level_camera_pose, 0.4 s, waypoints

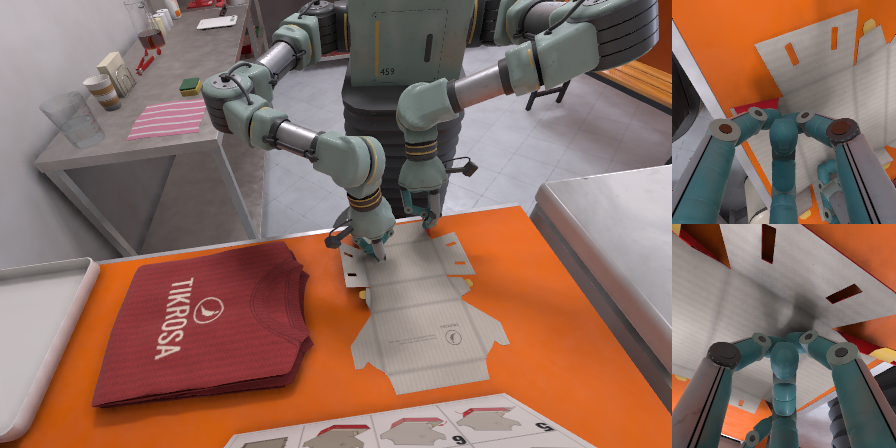R 48 555 414, 18 98 -5, -12 7 99, 6, tips 0 -5 141, 8 5 146, 17 -9 108. L 151 534 471, 10 93 -35, 34 -36 -87, 7, tips 0 4 142, 8 -6 147, 17 10 108. Base. Camera 571, -6 74 67, 100 8 0
R512639354518598495488507599006t500500500i500500500m500500500 L538633368510593465534464413007t500500500i500500500m500500500 B500500500

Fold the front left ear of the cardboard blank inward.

R512641354518598495488507599013i512502505 L536635368510593465534464413005i500502499
